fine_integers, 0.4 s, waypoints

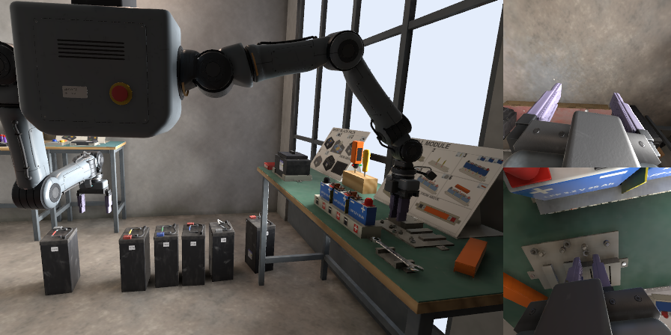R 102 -821 866, -1 0 -100, 99 16 -1, 22. L 454 259 751, 0 0 -100, 0 -100 0, 94. Base. Camera -770 -295 1175, 98 -7 -19, -6 -100 3
10174,-82067,86608,-20306,-23903,59,2234,45425,25921,75131,-31414,-4,-3,9400,0,0,0

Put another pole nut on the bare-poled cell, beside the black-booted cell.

10118,-82034,85866,-20370,-23939,-14,1634,45407,25867,75115,-31416,-3,-2,9400,-4,-6,-3
